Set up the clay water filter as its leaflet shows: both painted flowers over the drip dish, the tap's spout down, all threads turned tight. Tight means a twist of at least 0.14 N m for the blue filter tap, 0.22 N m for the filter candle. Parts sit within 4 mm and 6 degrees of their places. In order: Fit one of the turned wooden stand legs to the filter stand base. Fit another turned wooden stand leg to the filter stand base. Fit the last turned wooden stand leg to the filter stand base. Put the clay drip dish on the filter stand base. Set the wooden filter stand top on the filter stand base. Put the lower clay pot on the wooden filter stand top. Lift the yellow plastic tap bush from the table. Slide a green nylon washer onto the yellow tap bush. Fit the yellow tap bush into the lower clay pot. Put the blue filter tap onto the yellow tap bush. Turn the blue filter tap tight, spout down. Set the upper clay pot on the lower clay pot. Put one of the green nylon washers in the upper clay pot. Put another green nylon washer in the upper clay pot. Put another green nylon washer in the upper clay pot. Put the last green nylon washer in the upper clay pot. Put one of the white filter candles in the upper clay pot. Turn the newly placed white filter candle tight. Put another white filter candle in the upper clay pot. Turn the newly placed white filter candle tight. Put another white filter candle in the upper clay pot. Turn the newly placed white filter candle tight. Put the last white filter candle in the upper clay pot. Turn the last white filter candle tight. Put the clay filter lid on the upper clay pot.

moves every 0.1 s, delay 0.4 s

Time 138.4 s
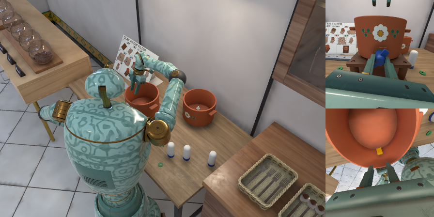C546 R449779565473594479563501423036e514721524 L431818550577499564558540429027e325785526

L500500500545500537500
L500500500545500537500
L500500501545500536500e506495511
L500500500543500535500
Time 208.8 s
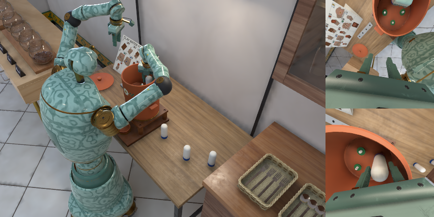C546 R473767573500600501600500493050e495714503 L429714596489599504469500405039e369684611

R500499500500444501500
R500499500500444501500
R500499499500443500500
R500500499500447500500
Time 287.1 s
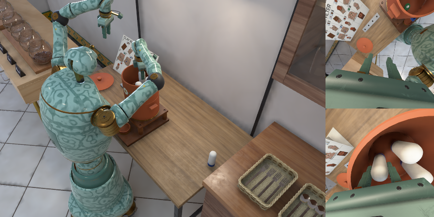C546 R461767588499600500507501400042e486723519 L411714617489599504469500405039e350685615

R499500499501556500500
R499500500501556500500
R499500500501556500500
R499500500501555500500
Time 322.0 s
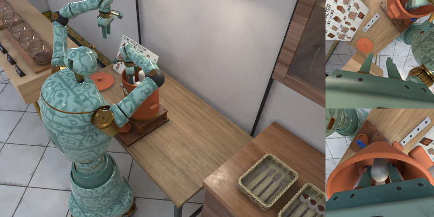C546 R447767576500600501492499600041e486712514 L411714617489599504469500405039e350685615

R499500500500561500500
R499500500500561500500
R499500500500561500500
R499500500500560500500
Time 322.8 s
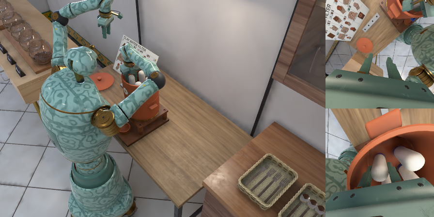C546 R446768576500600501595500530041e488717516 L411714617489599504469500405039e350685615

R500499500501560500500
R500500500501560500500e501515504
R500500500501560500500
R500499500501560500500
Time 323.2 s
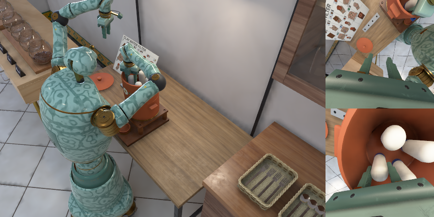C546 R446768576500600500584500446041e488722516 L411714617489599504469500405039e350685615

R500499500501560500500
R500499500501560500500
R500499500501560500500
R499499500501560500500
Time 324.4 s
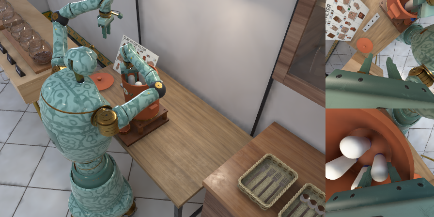C546 R447768576500600500400500502041e487738521 L411714617489599504469500405039e350685615

R499499500501500500509
R499500499500496500500
R500500499500475500500
R500500499500453500500
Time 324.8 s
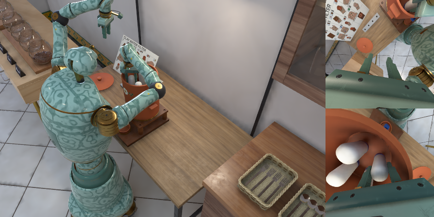C546 R447768576500600500400500507044e487738521 L411714617489599504469500405039e350685615

R500499499500442500500
R500499500500440500500
R500499500500441500500e501488497
R500499500500440500500
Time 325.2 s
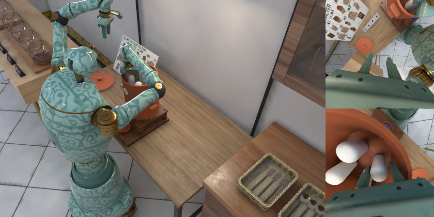C546 R446768576500600501401500483050e488736520 L411714617489599504469500405039e350685615

R500500499500440500500
R500499499500441500500
R500499499500441500500
R500499500500440500500
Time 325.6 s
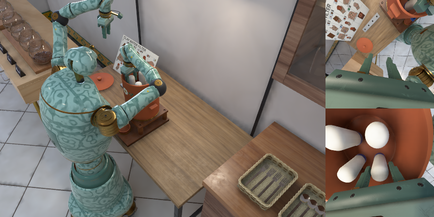C546 R446768576499600501450500413050e489730518 L411714617489599504469500405039e350685615

R500500500500440500500e499492499
R500499499500440500500
R500499499500441500500
R500499500501440500500
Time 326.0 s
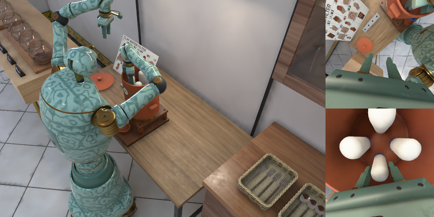C546 R447768576500600500535501406050e488724517 L411714617489599504469500405039e350685615

R499500500500441500500
R499500499500441500500
R500499499500440500500
R500499499500440500500
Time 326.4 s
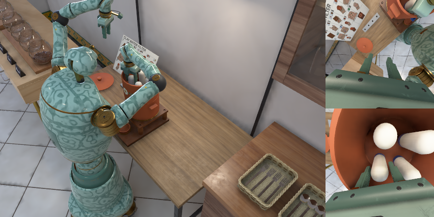C546 R447768576500600500594500467050e488719516 L411714617489599504469500405039e350685615

R500499500500440500500e499494498
R500499500500445501500
R500499500500464501500
R500500500500486500500
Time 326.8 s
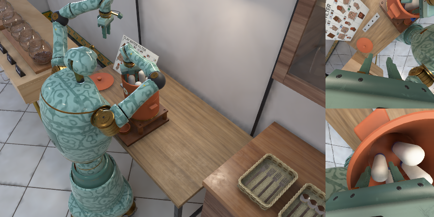C546 R447768576500600501586499552050e487715515 L411714617489599504469500405039e350685615

R499500499
hold
R500499500500501500487
R500499500
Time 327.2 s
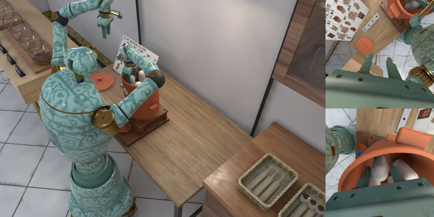C546 R447768576499600501537499593050e487714515 L411714617489599504469500405039e350685615

hold
hold
R500500500500500500494
hold
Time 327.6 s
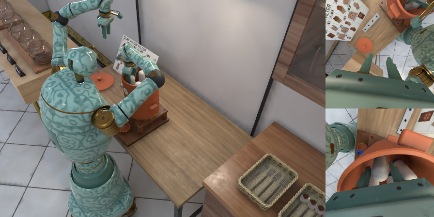C546 R446768576500600501537500593041e487714515 L411714617489599504469500405039e350685615

R500500500500504500500
R500500500500524500500
R500500500500546500500
R500500500500557500500e502509502
R500500500500560500500
R500500500500560500500
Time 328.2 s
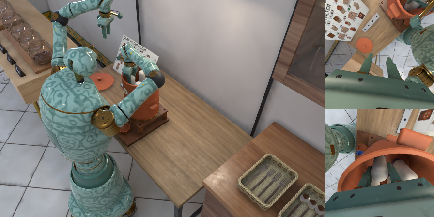C546 R446768576500600501550500586042e487714515 L411714617489599504469500405039e350685615

R500500500500560500500
R500500500500560500500
R500500500500560500500e502513503
R500500500500561500500
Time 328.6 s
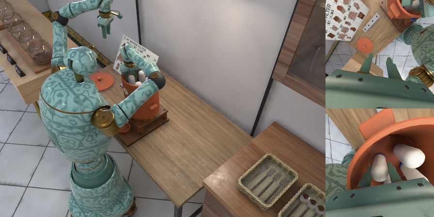C546 R446768576500600501598500519042e488718515 L411714617489599504469500405039e350685615

R500500500500560500500
R500500500500560500500
R500500500500560500500
R500500500500560500500
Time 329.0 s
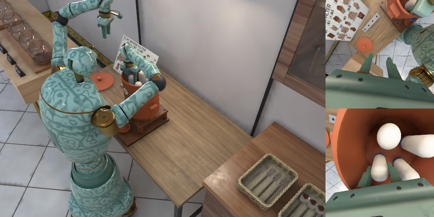C546 R446768576500600501577501436042e488722516 L411714617489599504469500405039e350685615

R500500500500560500500e500515504
R500500500500559500500
R499500500501560500500
R499500500501560500500
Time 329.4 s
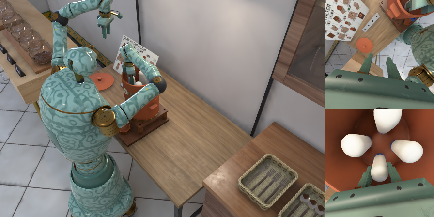C546 R446768576500600500499500400042e489726518 L411714617489599504469500405039e350685615

R499500500501557500506
R500500499501539500504
hold
hold
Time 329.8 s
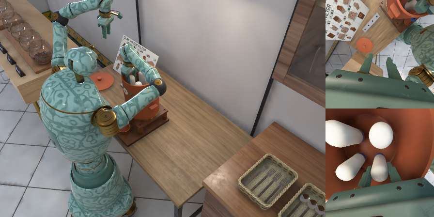C546 R446768576500600500424500434042e488732519 L411714617489599504469500405039e350685615

hold
hold
hold
R500499499500502500510
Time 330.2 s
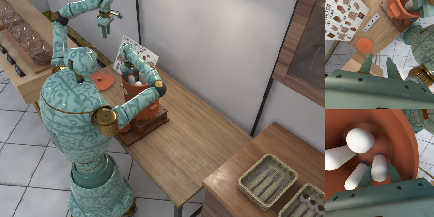C546 R446768576500600501407500462041e488734520 L411714618489599504469500405039e350685615

R500499499500502500509
hold
hold
R499500500
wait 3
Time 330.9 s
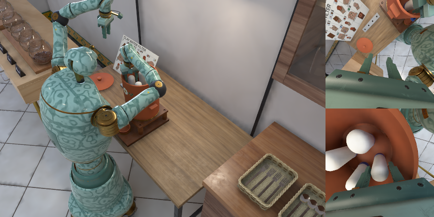C546 R447768576499600501407500464050e488734519 L411714617489599504469500405039e350685615

R500485499 L496512505500501500517
R500471499 L491525512499503500500
R499465500 L485538519499505499500
R498468500 L482546523499506498500
R499479500 L481551524499507499500
L481551524499507499500
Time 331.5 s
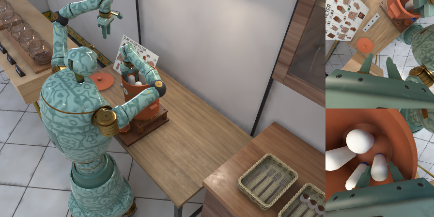C546 R447764576499600501407500464050e488730519 L411718619489599504468500405055e347689618

L482551524499507499500
L481552525499506499500
L481552525499506499500
L481551524499507498500
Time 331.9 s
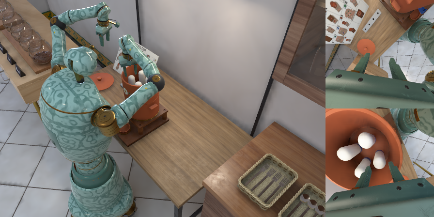C546 R446753576499600501407500464050e486723519 L403738629491600503460499409056e337704626

L481551524499507498500
L481551525500507498500
L481551525500507499500
L482552525500507499500
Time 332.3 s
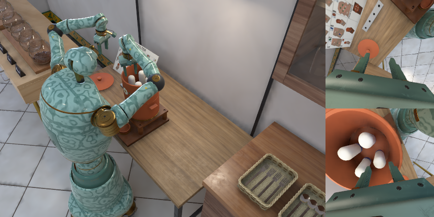C546 R446754576499600501407500464050e486723519 L395760639493600502451499413056e327719629

L482551525500506498500
L481551525500506498500
L481551525500507499500
L482551525500507499500
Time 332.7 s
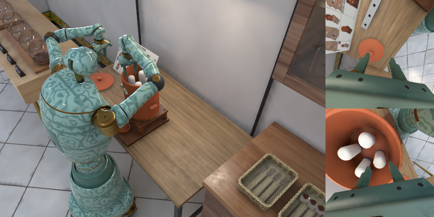C546 R446754576499600501407500464050e486723519 L387782650495600502442498418056e319730629

L482551525500506498500
L482551525500506498500
L482548524500506498500e508512503
L484543522500506498500e509513504
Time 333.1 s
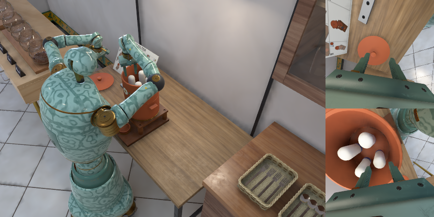C546 R446754576499600501407500464050e486723519 L378805660496600501434498425056e317737628

L487535517500505498500
L491526514501504499500
L496514508
hold
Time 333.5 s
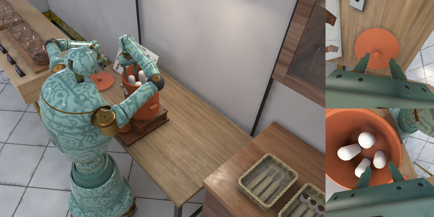C546 R446754576499600501407500464050e486723519 L370826670498600500428499431056e320741630

hold
L501499500
L500502500
L500513500
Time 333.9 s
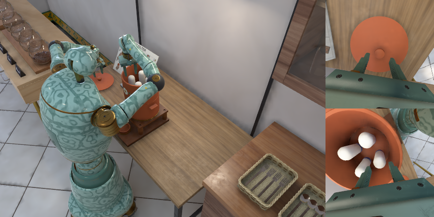C546 R446754576499600501407500464050e486723519 L366836675499600501424500435056e322743631

L500524500
L500528500
L500525499
L500515499
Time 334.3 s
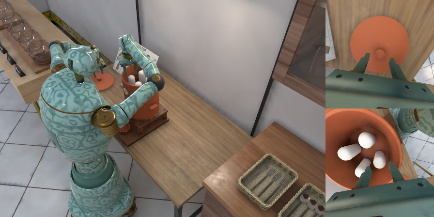C546 R446754576499600501407500464050e486723519 L367836675499600501424500434056e323744631

hold
hold
hold
L500500500500500499464
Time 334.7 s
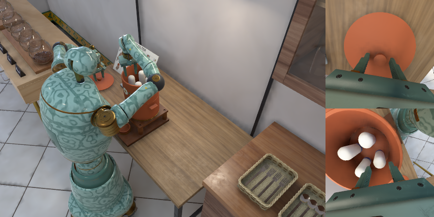C546 R446754576499600500407500464050e486723519 L367848675499600501424500434056e328748633

hold
hold
hold
hold
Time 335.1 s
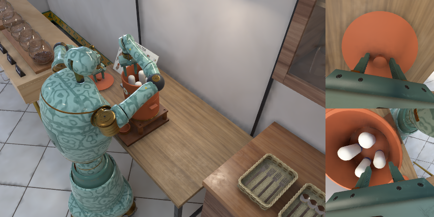C546 R446754576499600501407500464050e486723519 L367848675500600501424500435044e328748633

hold
R503487492 L500483500
R508476482 L503466500
R514473466e516486475 L513450499
R520478453e524492464 L522442497500500499500
R524485448e526497459 L531442497499500499500
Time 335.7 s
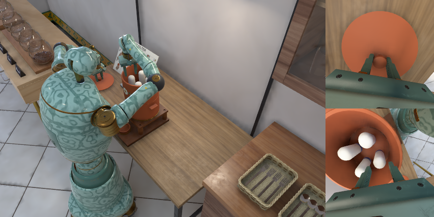C546 R447752575499600500407500464050e487722518 L367846675499600500424500435035e327747632

R524488447e524496455 L537446497499500498500
R523489446e522490448 L541449496499500498500
R523489445 L542449493499500498500
R522491448e512491445 L542451491
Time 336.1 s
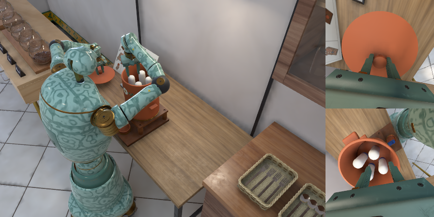C546 R455743558500600502407500464050e496718505 L375825674500600500425500434035e324741631

R520492453e507490446 L543452490500501498500
R517493462 L544453489499501498500
R513494470 L543453486
R507496483 L542454484500500498500e530477502
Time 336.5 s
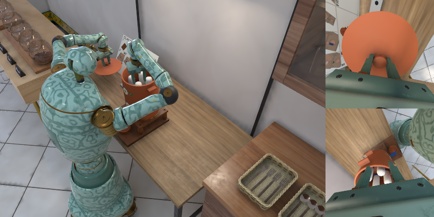C546 R465738536500600502407501464050e504715482 L392805672502600498425501434035e332735634

L541455483500501498500
L541455481
L540455478499501499500
L539455475
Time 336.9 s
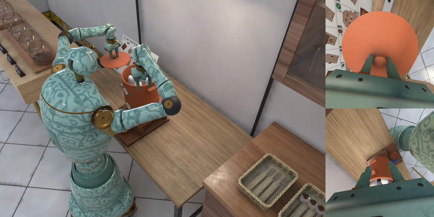C546 R471736524500600501407500464050e505713467 L411787667505600497425502434035e343727636

R499499498 L538455473
L536456471
L534458469
L533458466500501499500
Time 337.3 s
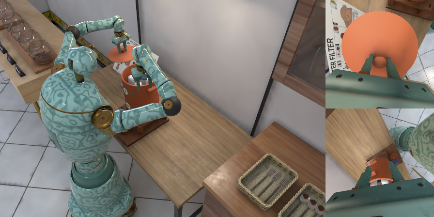C546 R471736524500600501407500464050e504713467 L428768659506600496424501435035e358717634

L531458464
L528460461
L526461458
L524462454501500500500
